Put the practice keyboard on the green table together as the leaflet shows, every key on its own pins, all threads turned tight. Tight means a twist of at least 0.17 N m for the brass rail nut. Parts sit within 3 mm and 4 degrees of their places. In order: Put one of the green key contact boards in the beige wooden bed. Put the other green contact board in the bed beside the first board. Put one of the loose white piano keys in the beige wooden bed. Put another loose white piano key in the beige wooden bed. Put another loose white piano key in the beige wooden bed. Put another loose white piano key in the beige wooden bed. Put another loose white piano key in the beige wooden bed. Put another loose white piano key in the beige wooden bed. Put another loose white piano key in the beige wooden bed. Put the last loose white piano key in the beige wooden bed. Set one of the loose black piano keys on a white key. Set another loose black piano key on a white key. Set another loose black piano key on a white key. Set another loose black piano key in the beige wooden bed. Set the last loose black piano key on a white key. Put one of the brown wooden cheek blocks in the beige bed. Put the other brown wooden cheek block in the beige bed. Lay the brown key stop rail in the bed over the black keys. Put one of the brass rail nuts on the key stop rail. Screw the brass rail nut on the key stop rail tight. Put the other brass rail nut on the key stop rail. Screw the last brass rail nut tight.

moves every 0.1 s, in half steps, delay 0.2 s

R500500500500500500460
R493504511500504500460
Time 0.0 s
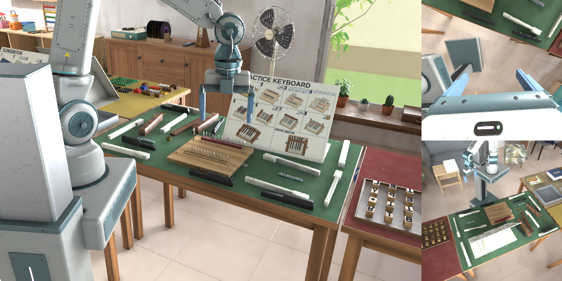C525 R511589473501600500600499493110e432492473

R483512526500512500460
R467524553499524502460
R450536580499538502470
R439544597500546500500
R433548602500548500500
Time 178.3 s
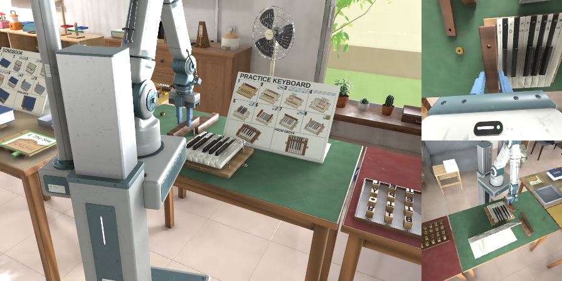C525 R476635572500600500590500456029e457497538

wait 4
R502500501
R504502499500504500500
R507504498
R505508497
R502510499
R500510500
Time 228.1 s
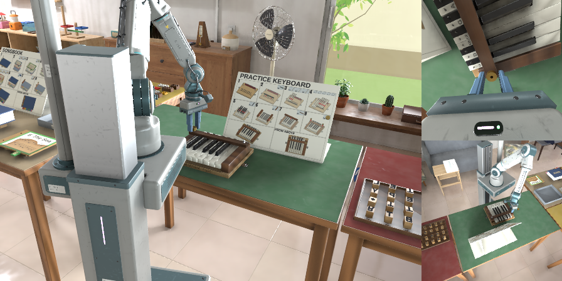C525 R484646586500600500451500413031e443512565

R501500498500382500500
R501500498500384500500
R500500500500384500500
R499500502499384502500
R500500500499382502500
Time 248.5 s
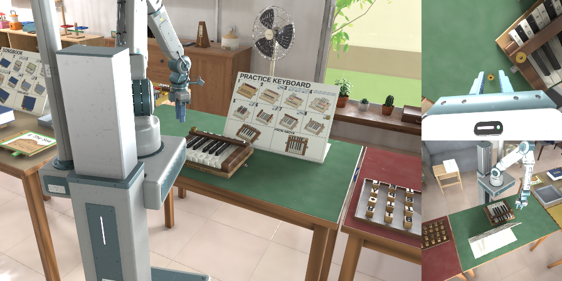C525 R468641599501600500558499419032e438509561

R481542518499454502500
R492542506502480501500
R498526499
R500510500500500500500
hold
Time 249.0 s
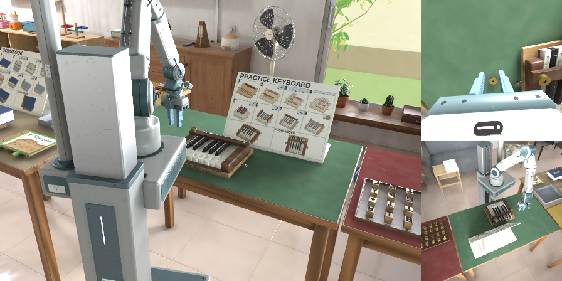C525 R463650603500600500583500445032e442514567

R500500500
hold
hold
hold
R492506485500500500506
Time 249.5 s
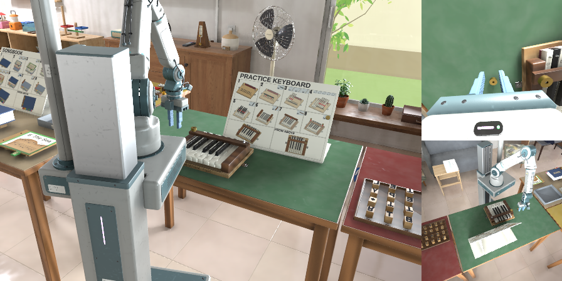C525 R463651603500600500583500445032e441515567

R480516468
R471530455
R471540453
R482544468
R493540488
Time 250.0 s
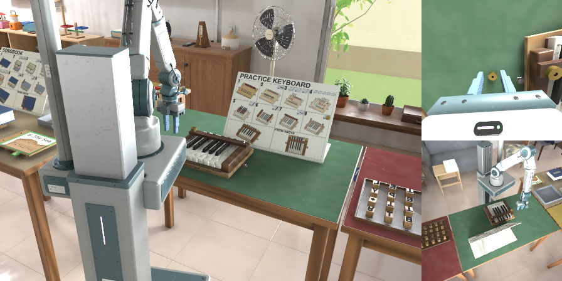C525 R458657594500600499583499445038e442515568

R499524498
R500508500
R500500500
hold
R500500500500500500462
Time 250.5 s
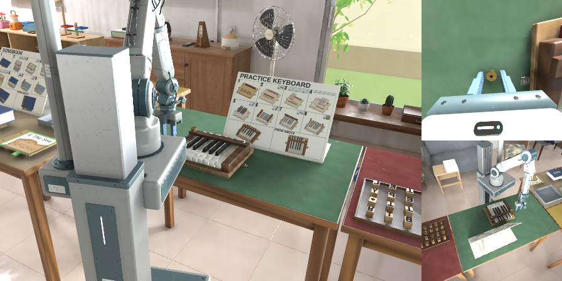C525 R458662594500600500583500445038e445519571

hold
hold
hold
R500496500
R500478500
R502452499
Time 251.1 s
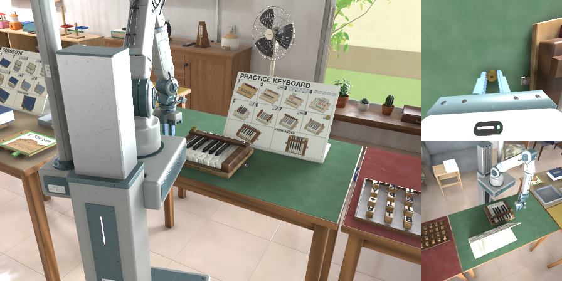C525 R458661594500600500583500445022e445518571

R514416495500492500500
R528390489500478500500
R554390475500458500500
R580408464499440502500
R604436453499424502500
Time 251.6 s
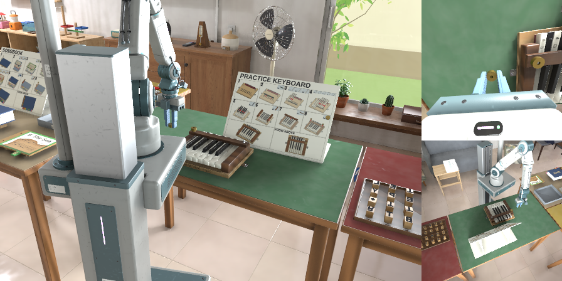C525 R463640591500600501591500459022e443504554

R617462449498414499500e563480451
R620484445498408499500e566492470
R622494446500406500500e572500478
R625500445500406500500e577504475
R625500445500406500500e578510473
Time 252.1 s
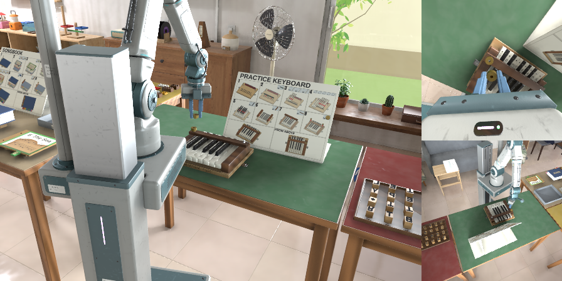C525 R496630577499600500591501541022e461499541

R618502447500410500500e576512473
R613502450502414499500e572514472
R606506454502420499500
R593510461500430500500
R566520472500448500500
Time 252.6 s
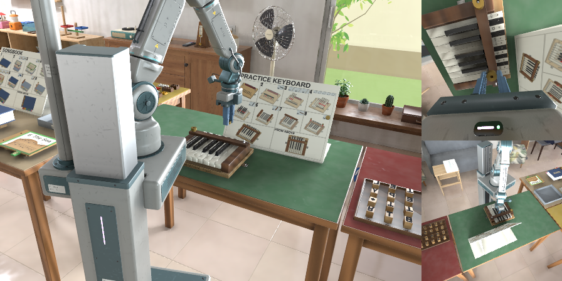C525 R523631566500600500543500590022e480502534

R540526482500468500500
R517522492501486498500
R504514499
R500506500
hold
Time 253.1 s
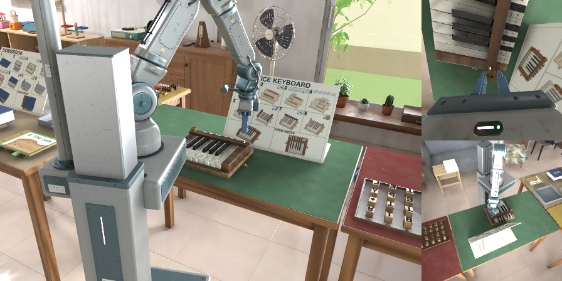C525 R534636562500600500518500598022e490507533

hold
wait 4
R501500498
R501502496
R500504492500498500500
R500506492
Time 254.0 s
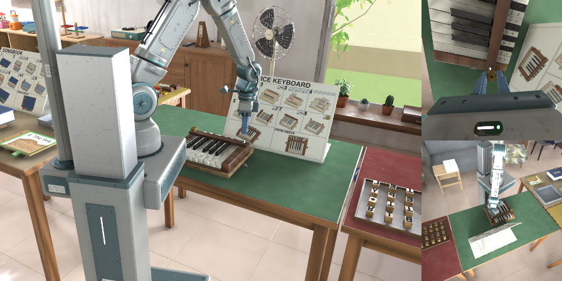C525 R534637561500600500518500598022e490507533

R501508496
R502510499
R500512500
R500510500
R500510500
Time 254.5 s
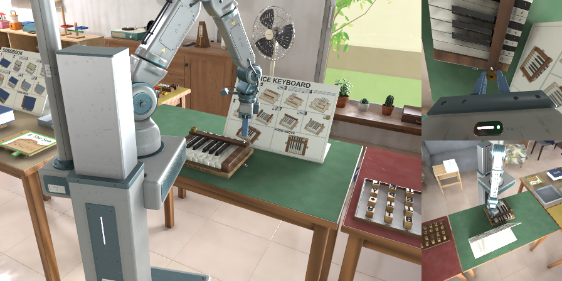C525 R534639560500600500517500598022e492508533

R500510500
R500512500
R500512500
R500512500
R500512500
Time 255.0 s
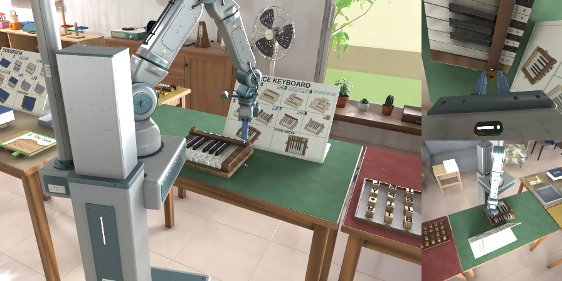C525 R534642560500600500517500598022e493509535

R500510500
R500510500
R500510500
R500512500
R500508500
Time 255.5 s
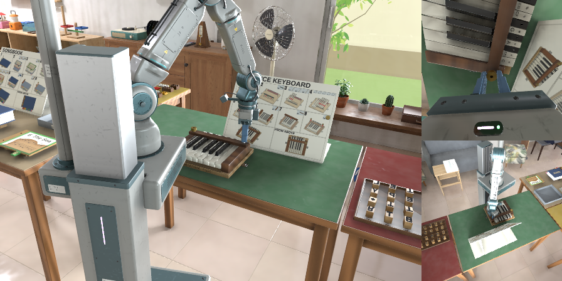C525 R534645560500600500517500598022e495511536

R500500500
hold
hold
hold
hold
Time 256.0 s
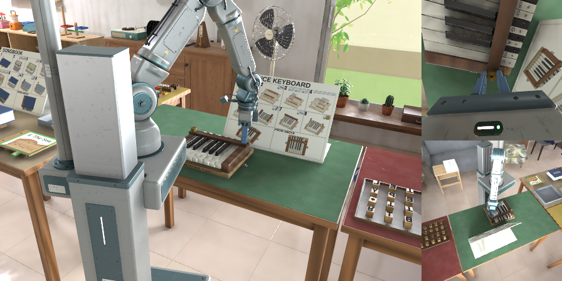C525 R534645560500600500517500598022e495511536

hold
R499500502500546500500
R499500502500594500500
R499500502500616500500
R501500502500618500500
R501500502500618500500
R501500504498618499500e473508545
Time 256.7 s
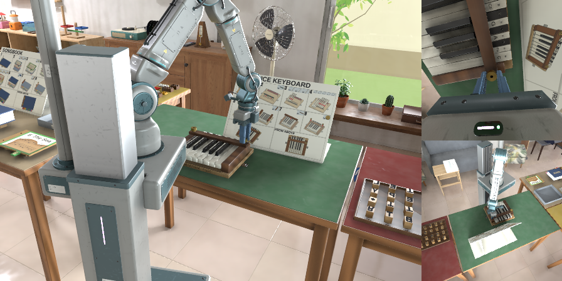C525 R534645560500600500572500569022e492512541

R501500504498618499500
R503500503499618498500
R503500503501618498500
R503500503501618498500
R503500503501618498500e473516545
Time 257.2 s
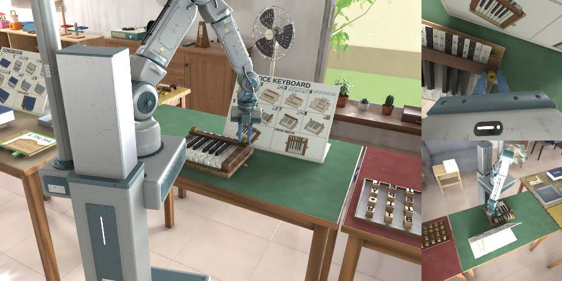C525 R533645560500600500596500471021e486514551

R503500503498618499500
R503500503498618499500
R503500503501618498500
R503500503501618498500
R503500503499618498500
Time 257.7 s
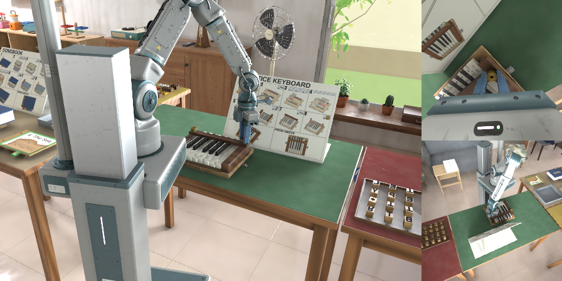C525 R533645560499600500511500401021e479518561

R503500503499618498500e472530544
R503500503499618498500
R503500503498618499500
R503500503498618499500
R503500503501618498500e475536539
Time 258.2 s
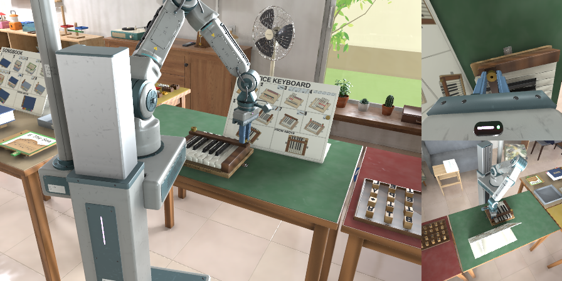C525 R533645560500600500426500433021e472525571

R503500503501618498500
R503500503498618499500
R503500503498618499500
R503500503499618498500
R503500503501612498500e483534526
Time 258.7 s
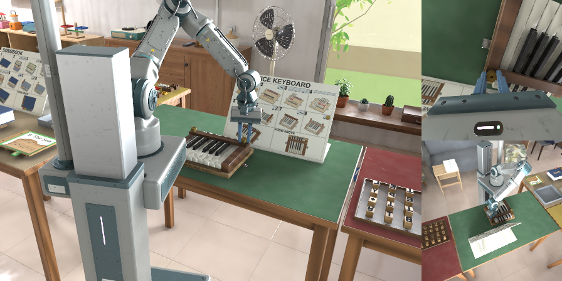C525 R533646560499600500405499532021e467533580

R503500503501572498500
R503500503501528498500
hold
hold
R500500500500500500500
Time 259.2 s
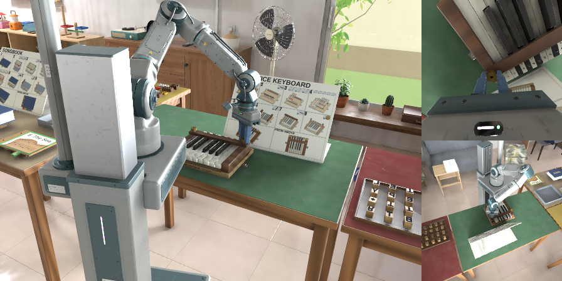C525 R533646560500600500443500582021e464538583

hold
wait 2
R501500502500452500510
R503500503500406500500
R502500501500384500500e517468476
R500500500502382501500
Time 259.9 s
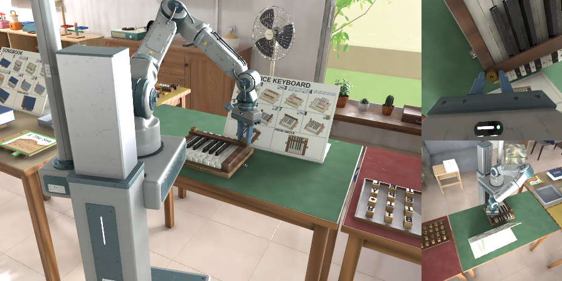C525 R534646560500600500420500560031e466535581

R498500499502382501500e518468472
R501498498500382500500
R500498500500382500500
R500500500500382500500
R501500498500384500500
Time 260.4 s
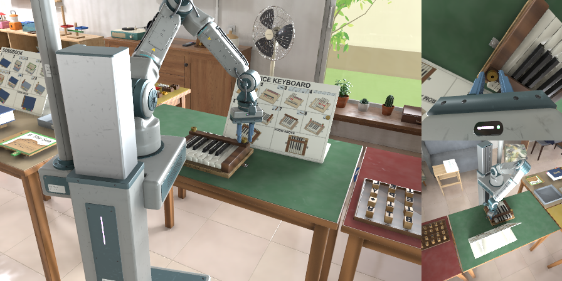C525 R534645560500600500409500459031e471527574

R500500500500384500500e522474465
R500500500502382501500
R500500500500382500500
R501498498500382500500
R499500502499382502500e521482466
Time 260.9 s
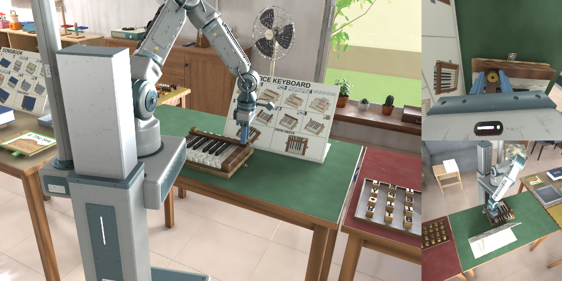C525 R534646560500600500490500400031e478519564

R500500500499384502500
R500500500500384500500
R498498499502382501500
R498500499500382500500
R500500500500384500500
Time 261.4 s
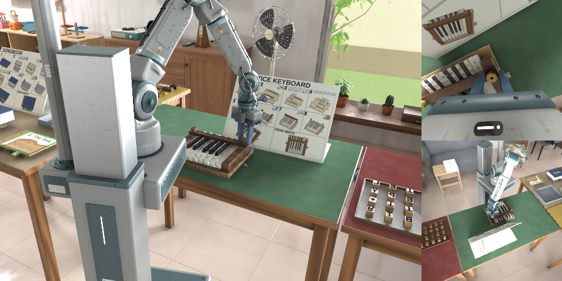C525 R534645560500600500582500443031e484514553

R500500500500384500500e521492468
R501500498502382501500
R500500500500382500500
R500500500500384500500
R500500500500384500500
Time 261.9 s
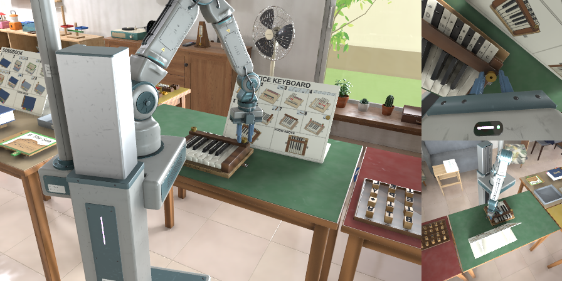C525 R534646560500600500590500544031e490512544

R500500500499384502500
R500500500499390502500e519498470
R500500500502430501500
hold
R500498500500496500500
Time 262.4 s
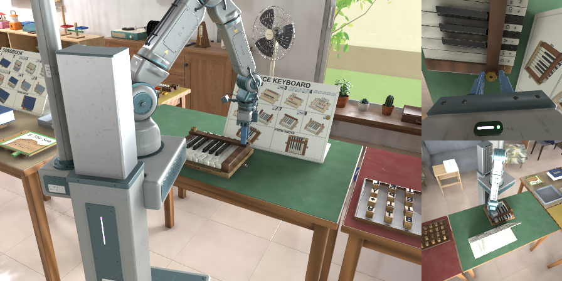C525 R534646560500600500518500598031e495512536

hold
R500500500
hold
hold
R500500500500548500469
R500500500500594500500
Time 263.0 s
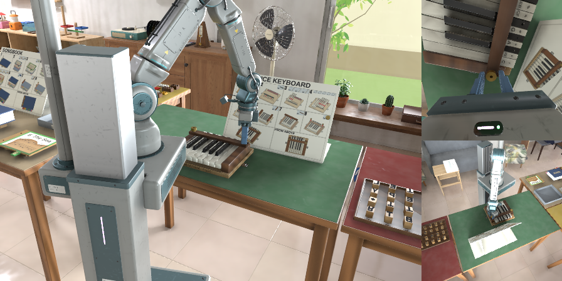C525 R534646560500600500517500599031e495511536

R499500502501616498500
R499500502500618500500e474504543
R501500502500618500500
R501500504498618499500
R501500504498618499500
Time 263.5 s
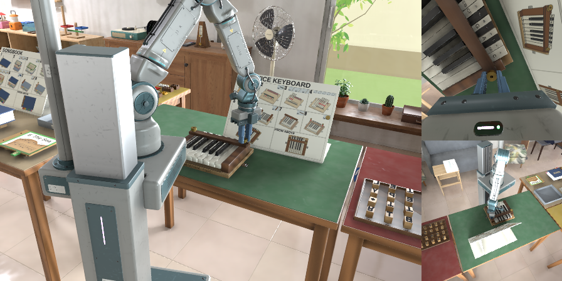C525 R534646560500600500590500543021e490512544

R503500505498618499500
R503500505501618498500
R503500505501616498500
R505500503501616498500
R505500503499618498500e473518545
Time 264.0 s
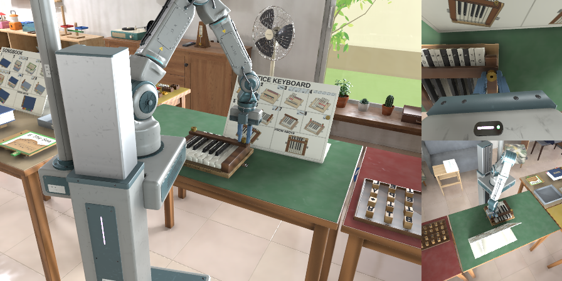C525 R533646560499600500582500442021e484515554

R505500503499618498500
R505500503499618498500
R505500503501618498500e472526544
R505500503499618498500
R506500502499618498500
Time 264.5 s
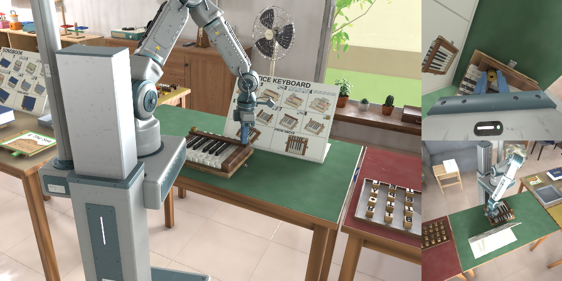C525 R533646560499600500490500401021e477520564

R506500502499618498500
R506500502501618498500
R504500501501618498500
R504500501498618499500e477536537
R504500501498616499500
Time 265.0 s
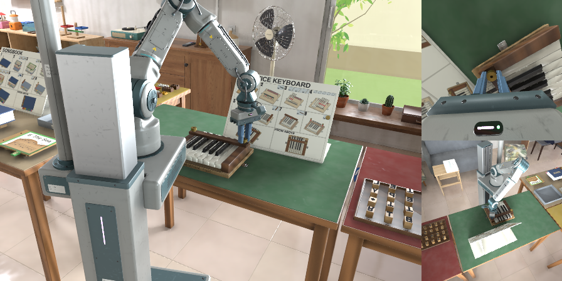C525 R533646560500600500408500460021e471527574

R504500501498616499500
R504500501501618498500e479536532
R502500501499618498500
R502500501498610499500
R502500501500572500500
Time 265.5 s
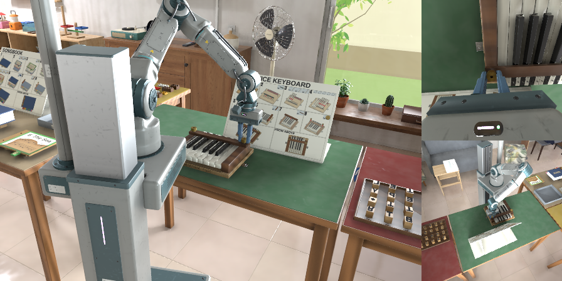C525 R534646560500600500420500560021e466536582

hold
hold
hold
R500500500500500500500
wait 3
R500500500500452500510
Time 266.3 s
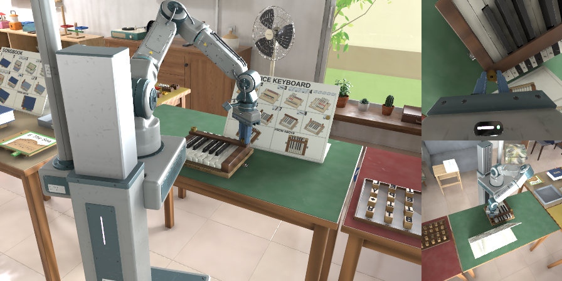C525 R534646560500600500443500582021e465538583

R502500501500404500500
R502500501500382500500e514470477
R500500500500382500500
R498500499500382500500
R500498500500384500500
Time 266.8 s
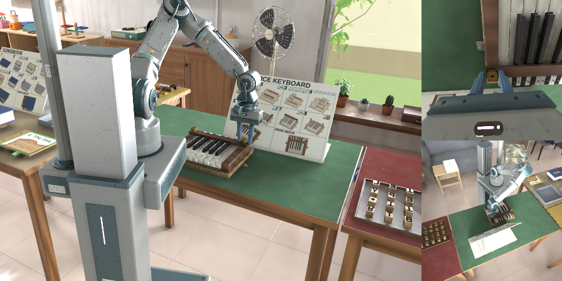C525 R534646560500600500402500521031e468532579

R500500500500384500500e519470468
R500500500500382500500
R501500498500382500500
R501498498502382501500e524472465
R500500500499382502500
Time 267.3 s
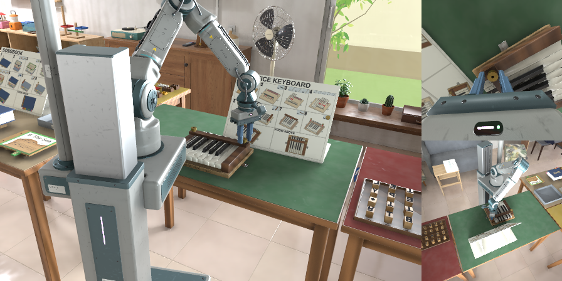C525 R534646560500600500433500426031e474524570

R498500501500382500500
R500500500500384500500
R501498498500384500500
R500500500500382500500
R500500500500382500500
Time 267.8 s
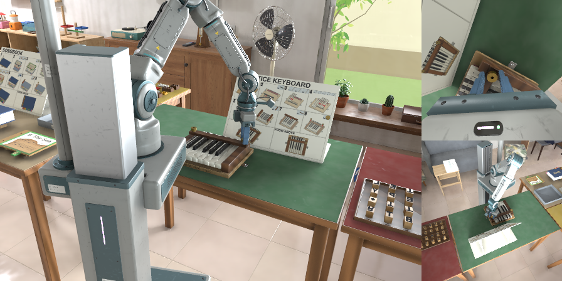C525 R534646560500600500532500405031e480517560

R500500500499384502500
R500500500499384502500e521488466
R500500500502382501500
R498500499502382501500
R501500498500384500500
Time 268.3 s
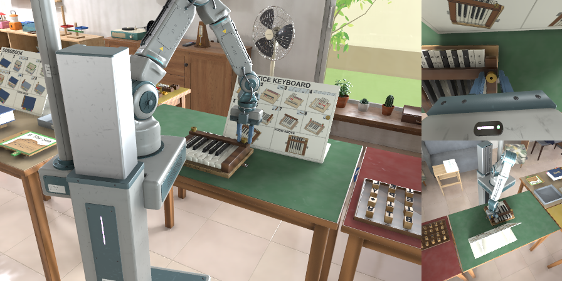C525 R534646560500600500598500482031e487514550

R500500500500384500500
R500500500500384500500
R500498500500382500500e519496468
R500498500500382500500
R500500500502390501500
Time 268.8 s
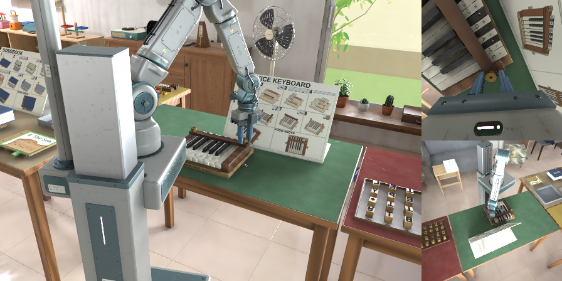C525 R534646560500600500564500577031e493512540

R501500498501430502500
R500500500
hold
hold
R501500498501548498469
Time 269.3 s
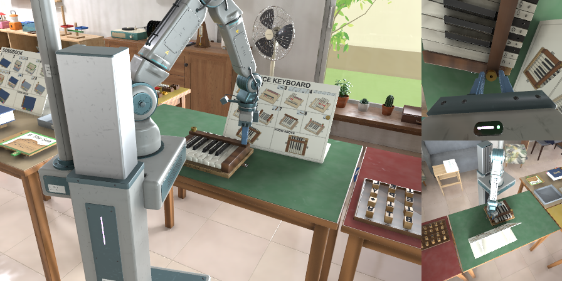C525 R534646560499600500517500599031e496512535

R500500500499594498500e478500535
R499500502498616499500
R499500502500618500500
R501500502500618500500e475506541
R501500504500618500500
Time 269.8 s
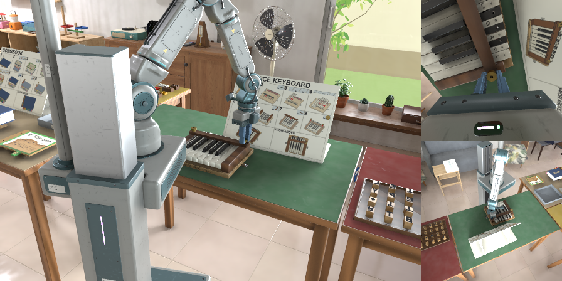C525 R534646560500600500579500561021e492512542

R501500504498618499500
R501500504498618499500
R503500505500618500500
R503500505501618498500
R503500503501618498500e472516544
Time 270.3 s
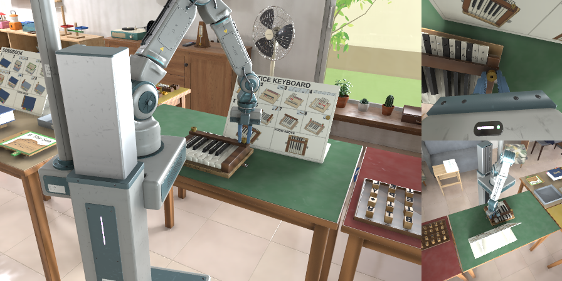C525 R533646560499600500587500452021e486514552

R503500503501618498500
R505500503499618498500
R505500503498618499500
R505500503498618499500
R506500502499618498500
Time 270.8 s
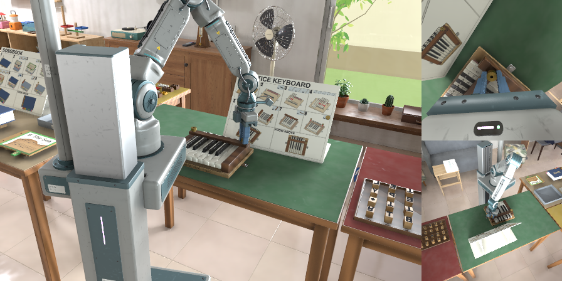C525 R533646560499600500512500401021e479519562

R504500501499620498500
R504500501499620498500e472532542
R504500501499618498500
R504500499499618498500
R504500499498618499500
